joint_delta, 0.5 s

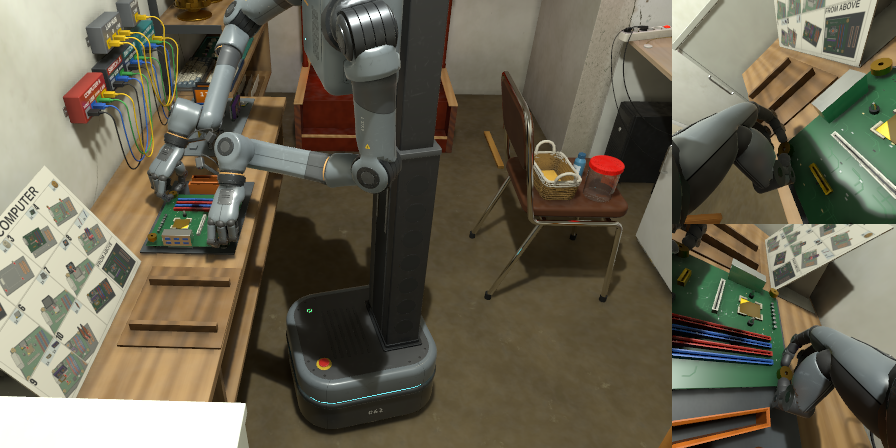R joints 39 50 -83 99 24 -29 43, 508 -80 28, 0 0 -100, 72 70 0, 7, tips 18 29 107, 25 62 108, 6 44 74, -13 40 66. L joints -10 7 -42 99 -36 -99 107, 388 151 31, -1 0 -100, -36 -93 0, 7, tips 17 -30 107, 25 -62 108, 6 -44 74, -13 -40 66. Torso joints 763. Base. Camera 366 1248 872, -18 -78 -60, -97 23 0

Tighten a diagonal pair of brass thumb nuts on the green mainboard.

R334364655492240164870493t502512495i499488494m500500494r500500496 L483728431629592748256493t501492497i499509496m500500494r500500496 B500500500
